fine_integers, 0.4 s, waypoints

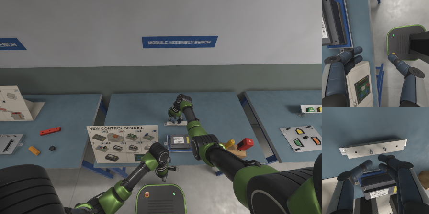R 594 -130 75, -11 -18 -98, 2 -98 18, 13, tips 0 -16 146, 12 14 146, -12 14 146. L 262 -43 107, 18 -26 -95, -96 17 -23, 58, tips 0 38 145, 12 -37 147, -12 -37 146. Base. Camera 107 -1 968, 58 -1 -82, -2 -100 0
59427,-12996,7451,29541,91,-1583,1286,0,-1574,14557,1151,1422,14631,-1152,1423,14631,26236,-4252,10725,19511,-23820,4987,5795,0,3796,14512,1152,-3704,14657,-1152,-3715,14644,0,0,0

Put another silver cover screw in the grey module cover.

60378,-12545,4302,29556,111,-1599,1310,0,-1582,14554,1152,1433,14627,-1151,1350,14705,26163,-4275,10743,19508,-23822,4984,5830,0,3811,14514,1152,-3767,14660,-1151,-3777,14647,-12,6,3
